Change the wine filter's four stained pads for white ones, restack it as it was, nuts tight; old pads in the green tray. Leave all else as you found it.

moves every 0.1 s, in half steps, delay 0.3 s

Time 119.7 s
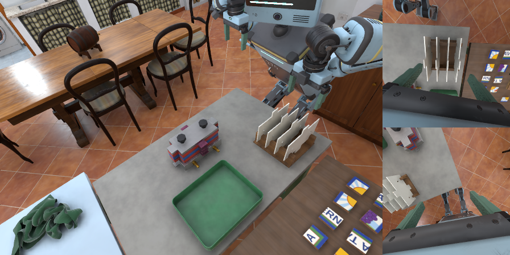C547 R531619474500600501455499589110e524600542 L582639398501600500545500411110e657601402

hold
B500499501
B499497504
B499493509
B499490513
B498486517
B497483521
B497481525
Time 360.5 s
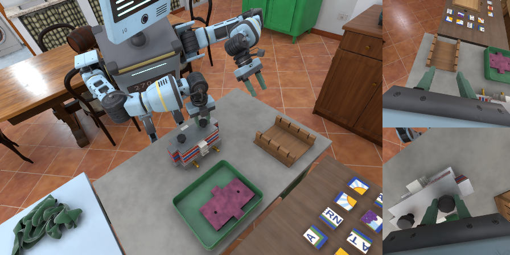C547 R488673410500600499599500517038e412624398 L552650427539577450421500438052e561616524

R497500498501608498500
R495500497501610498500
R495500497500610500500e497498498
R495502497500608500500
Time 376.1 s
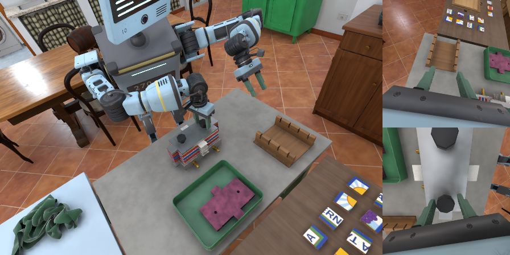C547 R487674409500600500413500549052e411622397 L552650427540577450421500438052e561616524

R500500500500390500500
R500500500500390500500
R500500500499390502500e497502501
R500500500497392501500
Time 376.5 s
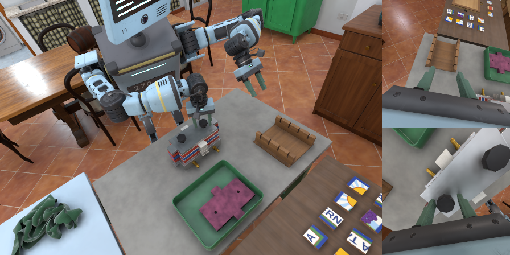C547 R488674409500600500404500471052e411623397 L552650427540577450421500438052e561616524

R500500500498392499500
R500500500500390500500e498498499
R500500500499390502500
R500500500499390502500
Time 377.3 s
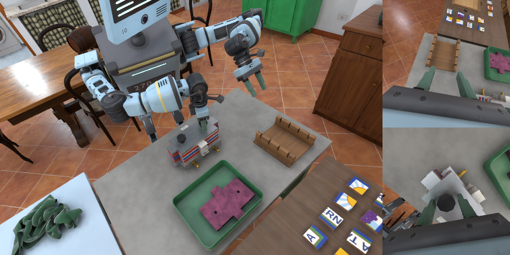C547 R488674409500600500537500407052e411624397 L552650427540577450421500438052e561616524

R500502500499390502500e502500501
R500500500498390499500
R502498501498392499500
R500500500500392500500e500498500
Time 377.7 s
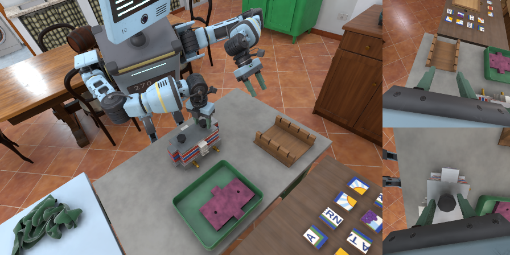C547 R488674409500600500594500465052e411624397 L552650427540577450421500438052e561616524

R500500500500390500500
R500500500500390500500
R500500500500392500500e502500501
R500500500498398499500
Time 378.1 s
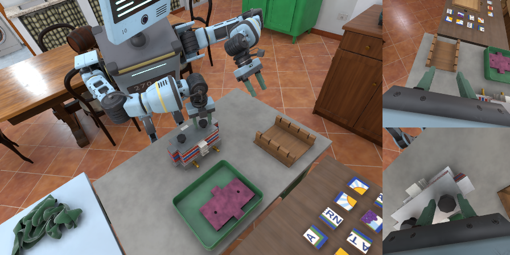C547 R488674409500600500589500545052e411624397 L552650427540577450421500438052e561616524

R500500500498410499476
R500502500500428500500
R500500500500452500500
R500500500500492500500
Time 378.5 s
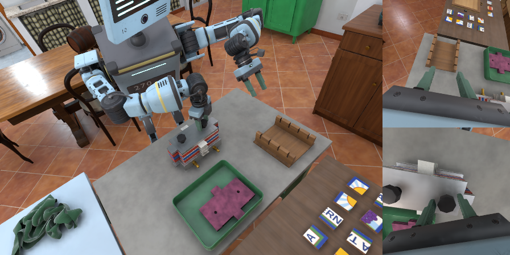C547 R488674409500600500534500594050e411625397 L552650427540577450421500438052e561616524

R500500500500530500500e500492500
R500500500500562500500
R500500500500582500500
R498500499500598500500
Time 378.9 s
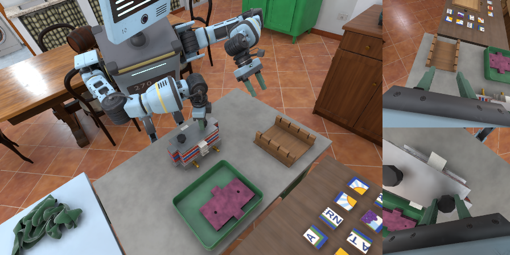C547 R488674409500600500524500597038e411625397 L552650427540577450421500438052e561616524

R498500499500606500500e500496500
R498500499500610500500
R499500497500610500500
R499500497501608498500e498496499
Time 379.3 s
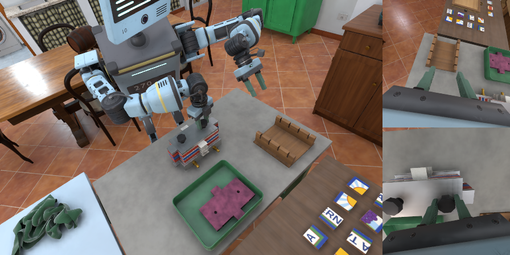C547 R488674410500600500581500558038e411625397 L552650427540577450421500438052e561616524

R497500498501610498500
R497500498501610498500
R497500498501610498500e495498497
R497500498501610498500
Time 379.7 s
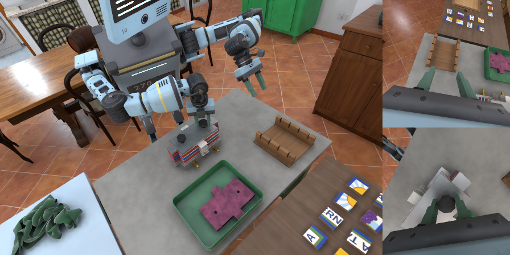C547 R488674410500600499598500480038e412624398 L552650427539577450421500438052e561616524

R497500498500610500500
R497500498500610500500e498496499
R494500499500610500500
R494500499500610500500
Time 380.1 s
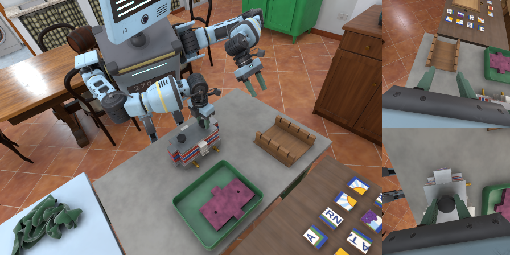C547 R488674409500600500551500414038e412624398 L552650427539577450421500438052e561616524

R496500500502610501500e500494500
R494500501502610501500
R494500501502608501500
R494500501503610499500
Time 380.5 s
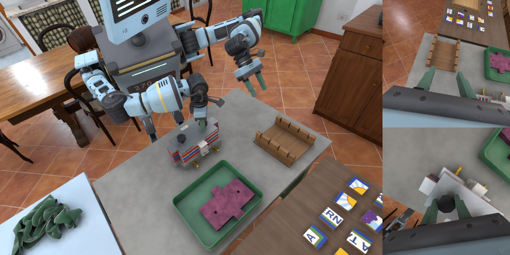C547 R488674409501600499471500404038e411623398 L552650427539577450421500438052e561616524

R494500501503610499500e497496498
R496500502503610499500
R496500502503608499500
R496500502501608498500
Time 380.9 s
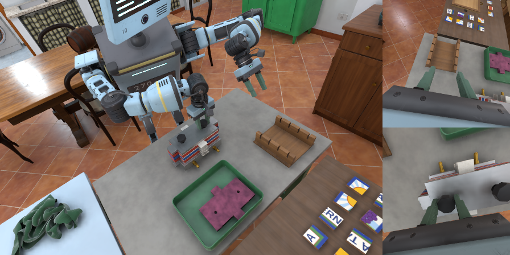C547 R488675409500600499410499456038e411623398 L552650427539577450421500438052e561616524

R498500503501610498500e497496498
R498500503502602497500
R498500503501592498500
R499500502499572497500
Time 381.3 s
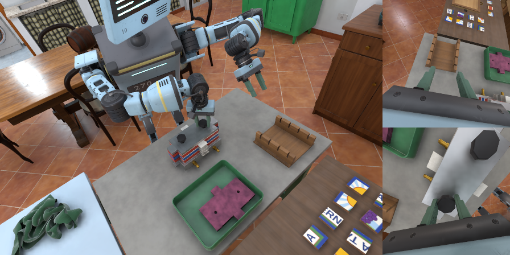C547 R488675409499600499407499536038e412622398 L552650426539577450421500438052e561616524

R499500502499552497500e495496497
R499500502498528499500
hold
hold
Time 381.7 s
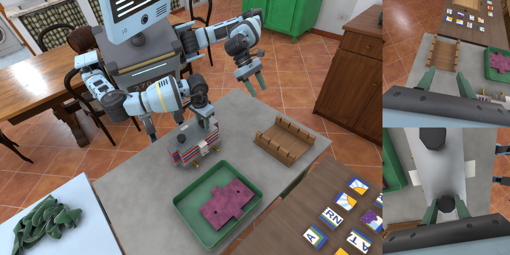C547 R488675409500600500440500580038e411622397 L552650427540577450421500438052e561616524

R499500502498480499514
R499500502498458499500
R500500500498436499500
R500500500500418500500e500498500
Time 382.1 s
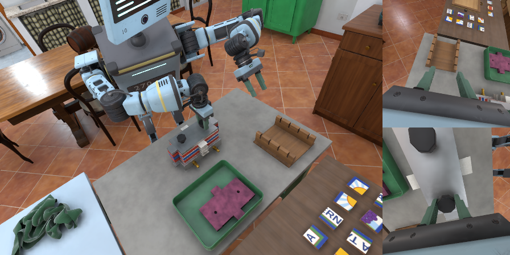C547 R488675409500600500439500580042e411622397 L552650427540577450421500438052e561616524

R500500500500402500500
R500498500498396499500
R500500500498392499500e498500499
R500500500499392502500
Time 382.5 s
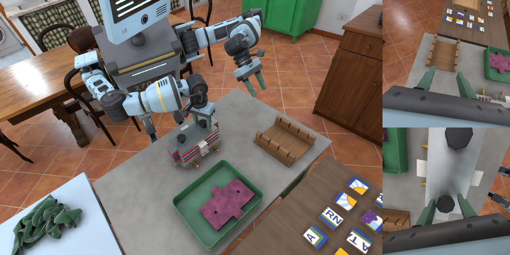C547 R488675409500600500405500532052e411623397 L552650427540577450421500438052e561616524

R501500498499392502500
R500500500500392500500e498502499
R500500500500392500500
R500500500500392500500
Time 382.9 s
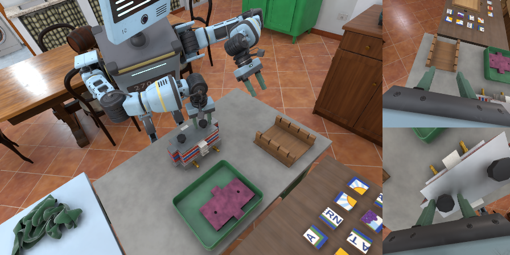C547 R488675409500600500412500453052e411623397 L552650427540577450421500438052e561616524

R500500500499392502500e503498502
R500502500499392502500
R500500500500392500500
R500500500500392500500
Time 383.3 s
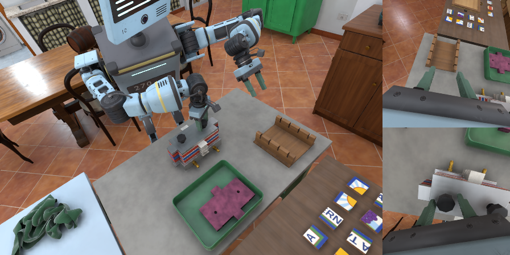C547 R488674409500600500474500403052e411623397 L552650427540577450421500438052e561616524

R500500500498392499500e498496499
R502500501498392499500
R500500500500392500500
R500502500499392502500
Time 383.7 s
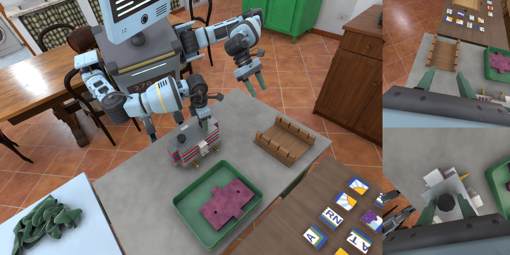C547 R488675409500600500552500415052e411624397 L552650427540577450421500438052e561616524

R500500500499392502500e497498501
R500498500500394500500
R500498500500400500500
R500500500500408500476
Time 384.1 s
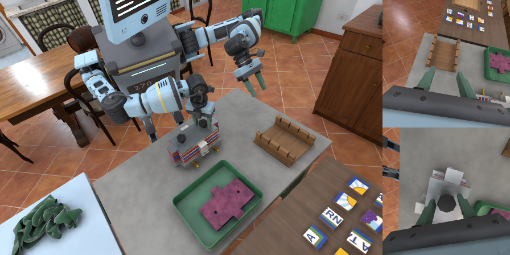C547 R488675409500600500598500480052e411624397 L552650427540577450421500438052e561616524

R500500500498428499500e498496499
R500500500498450499500
R498500499500474500500
hold
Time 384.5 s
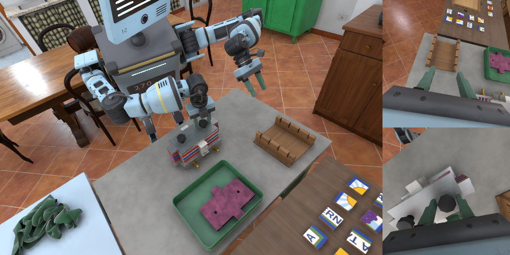C547 R488674409501600500589500545039e411625397 L552650427540577450421500438052e561616524

R498500499499498502500
hold
hold
hold
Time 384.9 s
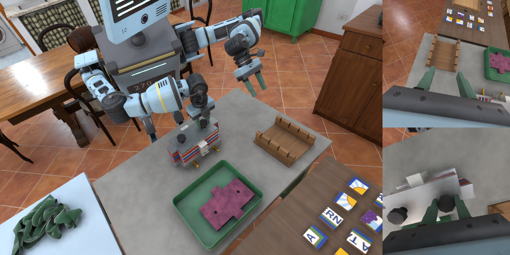C547 R488674409501600500583500556038e411625397 L552650427540577450421500438052e561616524

R498500499500520500500
R498500499500542500500
R498500499500564500500
R498500499500584500500e500494500
R498500499502598501500
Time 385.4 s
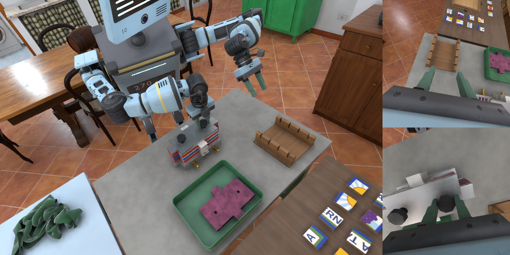C547 R488674409501600500588499548038e411625397 L552650427540577450421500438052e561616524

R498500499502606501500
R498500499500608500500e500500500
R497500501500610500500
R496500500500612500500e498494499
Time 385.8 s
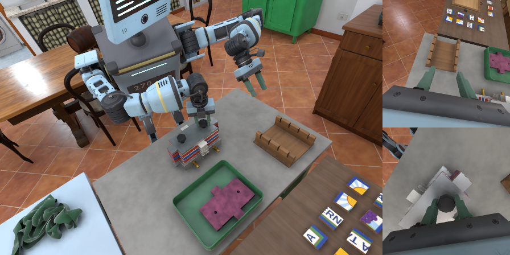C547 R488675409500600500599500486038e411625397 L552650427540577450421500438052e561616524

R496500500501612498500
R497500501501610498500
R497500501502610501500e502496501
R497500501502610501500
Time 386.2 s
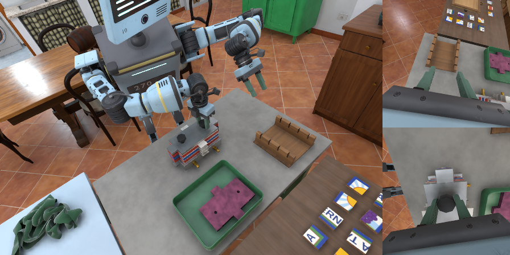C547 R488675409500600499557499418038e411624397 L552650427539577450421500438052e561616524

R496500500502610501500
R496500500503610499500e495500497
R497500501503610499500
R497500501503610499500e498496499
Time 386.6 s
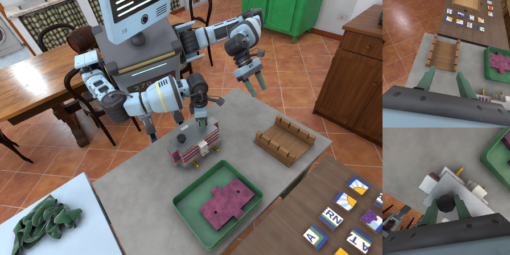C547 R488675409500600499479499402038e411624398 L552650427539577450421500438052e561616524

R497500501503610499500
R497502501502612497500
R497502501502612497500e493496496
R497500501502612497500
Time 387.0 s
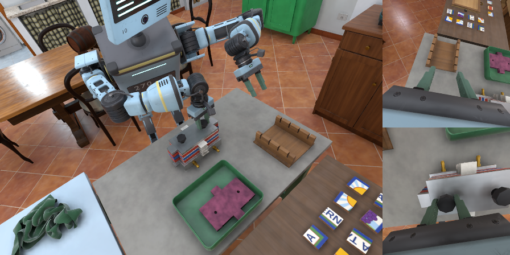C547 R488675409500600499415499448038e412623398 L552650427539577450421500438052e561616524

R497500501502610497500
R497500501501604498500
R497500501499594497500
R500500500500464500500e502498501
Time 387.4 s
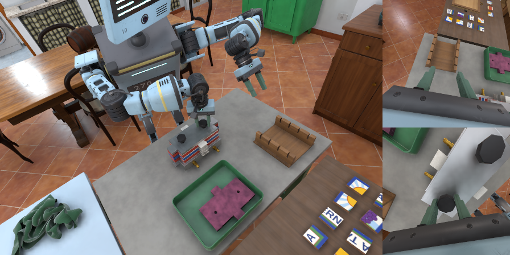C547 R488675409499600500403499526038e412622398 L552650427539577450421500438052e561616524

hold
hold
R499500502
hold
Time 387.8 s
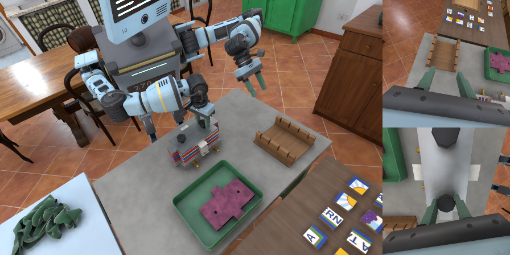C547 R488675409500600500412500547039e411622398 L552650427540577450421500438052e561616524

R499500502500498500514
hold
hold
hold
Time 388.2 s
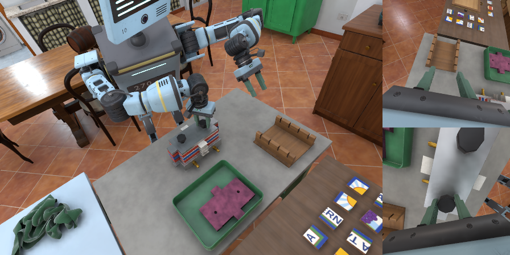C547 R488675409500600500407500538039e411622398 L552650427540577450421500438052e561616524

R500494500
R500482500
R498464499
R494446499
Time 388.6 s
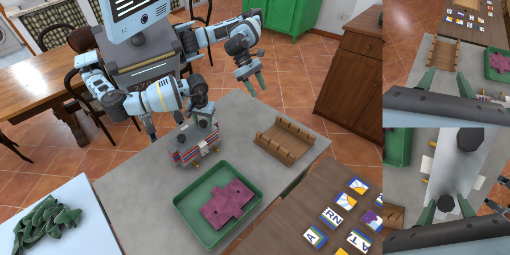C547 R488674409500600500407500537052e411622398 L552650427540577450421500438052e561616524

R478440498
R451442496
R425446491
R410446489e423468464
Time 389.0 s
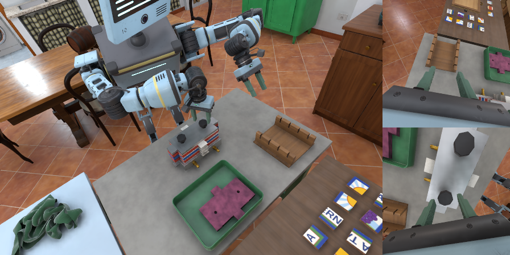C547 R486664409500600500407500537052e410617397 L552650427539577450421500438052e561616524

R403448489
R403446489e411462476
R408448490e412450486
R418456492
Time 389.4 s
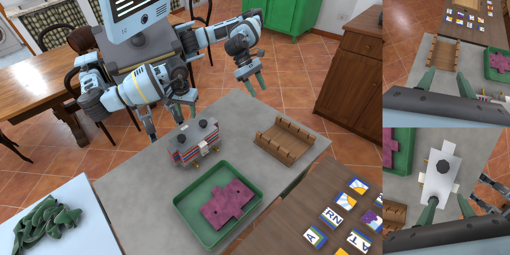C547 R468652407500600500407500537052e393611390 L552650427539577450421500438052e561616524

R438468494
R461480495e465484500
R480488497e479480504
R493494500
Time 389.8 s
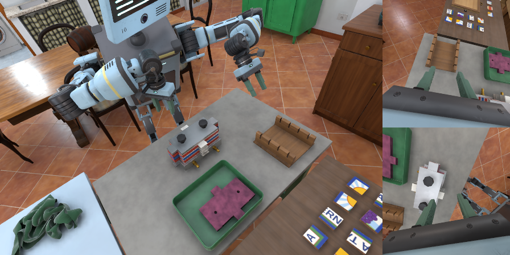C547 R450642404500600500407500537052e377604387 L551650427539577450421500438052e561616524

hold
hold
hold
hold
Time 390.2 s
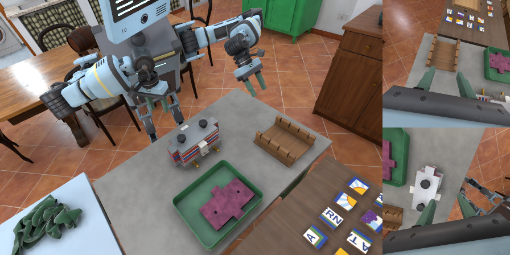C547 R448641404500600500407500537052e374601387 L552650427540577450421500438052e561616524

hold
hold
hold
hold
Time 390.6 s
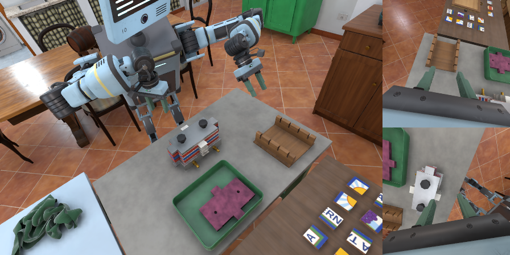C547 R448641404500600500407500537052e374601387 L552650427540577450421500438052e561616524

hold
hold
hold
hold
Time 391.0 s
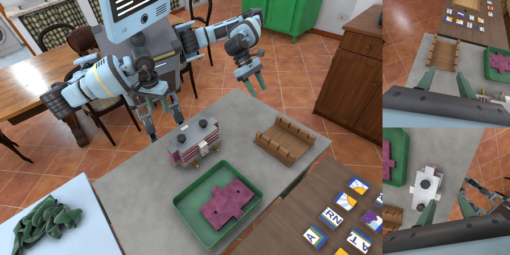C547 R448641404500600500407500537052e374601387 L552650427540577450421500438052e561616524

done
